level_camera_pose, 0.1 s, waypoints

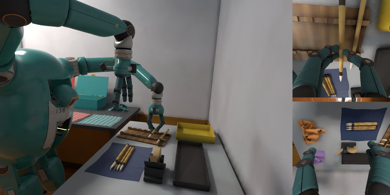R -77 128 645, 0 100 0, 15 0 99, 126, tips 0 -75 146, 12 74 147, -12 74 147. L 68 354 1036, 1 100 0, 93 -1 -37, 8, tips 0 13 146, 12 -12 146, -12 -11 147. Base. Camera 420, 1 17 99, 100 -5 0
R481532411500600500515500599126t500500500i500500500m500500500 L517588509501600500593499463008t500500500i500500500m500500500 B500500500

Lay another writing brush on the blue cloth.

L505588491501600500593499463000t500491496i500505498m500508497
